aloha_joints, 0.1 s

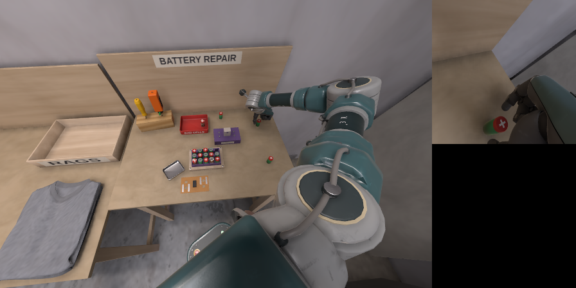R joints 74 76 -107 84 -130 70 -63, 443 -575 45, 0 0 -100, -1 -100 0, 29, tips 15 17 124, 15 77 125, 7 44 74, -10 40 66, -21 40 59. Torso joints 808. Base. Head -35 56. Camera 111 -47 657, 46 -31 -83, -57 -82 0
[1.292, 1.320, -1.861, 1.465, -2.268, 1.222, -1.091, 0.30, 0.015, 0.017, 0.124, 0.015, 0.077, 0.125, 0.007, 0.044, 0.074, -0.010, 0.040, 0.066, -0.021, 0.040, 0.059, 0.808, 0.000, 0.000, 0.000, -0.604, 0.979]

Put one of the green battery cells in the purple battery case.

[1.293, 1.319, -1.861, 1.465, -2.268, 1.223, -1.092, 0.25, 0.015, 0.022, 0.124, 0.015, 0.072, 0.125, 0.006, 0.043, 0.073, -0.010, 0.040, 0.066, -0.021, 0.040, 0.059, 0.808, 0.000, 0.000, 0.000, -0.601, 0.978]
